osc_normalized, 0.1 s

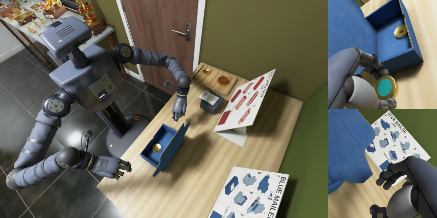R 495 -236 274, 22 12 -97, 84 47 25, 35, tips 15 22 124, 23 72 125, 6 72 125, -10 40 66, -21 39 60. L 485 184 123, 2 -1 -100, -31 95 -2, 40, tips 15 -17 124, 23 -72 126, 6 -73 125, -10 -42 59, -22 -40 54. Base. Camera 778 -205 969, -39 37 -84, 79 60 -9

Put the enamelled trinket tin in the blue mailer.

[0.000, 0.000, 0.000, 0.000, 0.000, 0.000, 0.27, 0.000, 0.000, 0.000, 0.000, 0.000, 0.000, 0.000, 0.000, 0.000, 0.000, 0.000, 0.000, 0.000, 0.000, 0.000, 0.030, -0.150, -0.004, 0.004, -0.019, -0.056, 0.47, 0.000, 0.000, 0.000, 0.000, 0.000, 0.000, 0.000, 0.000, 0.000, 0.000, 0.000, 0.000, 0.000, 0.000, 0.000, 0.000, 0.000, 0.000]
